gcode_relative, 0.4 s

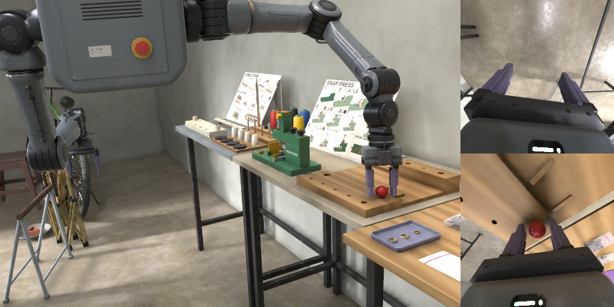R -150 -640 843, -13 4 -99, -28 -96 0, 49. L 469 220 821, 0 0 -100, 0 100 0, 94. Base. Camera -1126 -71 1268, 95 -16 -26, -19 -98 -7

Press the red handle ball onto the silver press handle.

T1 G91 G1 X-0.4 Y-0.1 Z0.1 A0.0 B0.0 C0.0 S8.8
